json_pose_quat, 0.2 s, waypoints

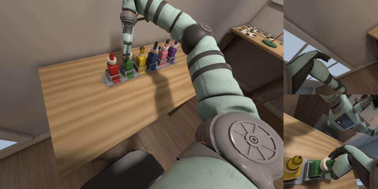R 564 -250 123, -1 0 -100, -79 61 1, 47, tips 13 10 105, 18 69 105, 4 69 105. L 442 388 284, 0 0 -100, -95 -30 0, 81, tips 13 10 103, 18 -89 104, 3 -90 105. Base. Camera 217 -46 406, 38 -41 -83, -53 -83 17
{"right": {"position": [0.564, -0.250, 0.123], "rotation": [0.002, 0.440, -0.898, -0.002], "gripper": 0.047, "thumb": [0.013, 0.010, 0.105], "index": [0.018, 0.069, 0.105], "middle": [0.004, 0.069, 0.105]}, "left": {"position": [0.442, 0.388, 0.284], "rotation": [0.000, -0.806, 0.592, 0.000], "gripper": 0.081, "thumb": [0.013, 0.010, 0.103], "index": [0.018, -0.089, 0.104], "middle": [0.003, -0.090, 0.105]}, "base": [0.000, 0.000, 0.000]}

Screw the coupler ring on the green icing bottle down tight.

{"right": {"position": [0.564, -0.249, 0.123], "rotation": [0.001, 0.637, -0.771, 0.002], "thumb": [0.013, 0.009, 0.105]}, "left": {"position": [0.441, 0.388, 0.284], "rotation": [0.000, -0.806, 0.592, -0.001]}}
